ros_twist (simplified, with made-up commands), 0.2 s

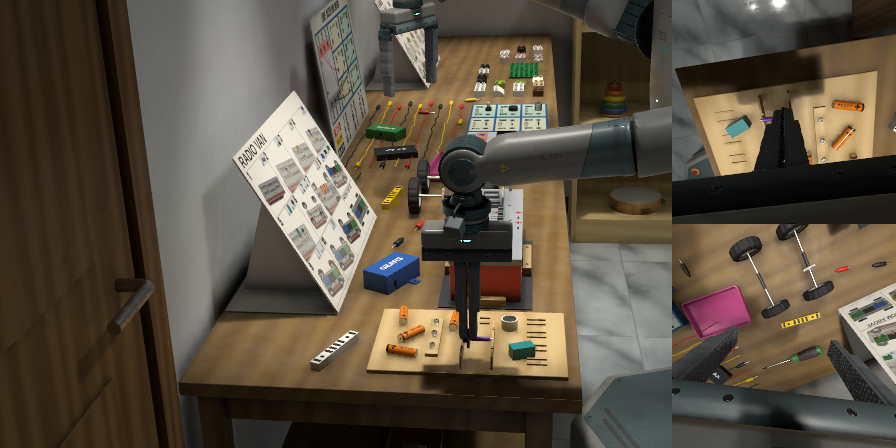R 574 -320 258, 0 0 -100, 82 58 0, 128. L 684 446 63, 0 0 -100, 94 -35 0, 3. Base. Camera 1076 1739 760, -14 -92 -36, -98 18 -6

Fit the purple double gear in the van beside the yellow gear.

right_twist: {linear: {x: 0.000, y: 0.000, z: 0.000}, angular: {x: 0.00, y: 0.00, z: 0.00}}
right_gripper: {position: 0.128}
left_twist: {linear: {x: -0.050, y: -0.133, z: 0.156}, angular: {x: 0.00, y: 0.00, z: 0.00}}
left_gripper: {position: 0.000}
cmd_vel: {linear: {x: 0.000, y: 0.000}, angular: {z: 0.00}}
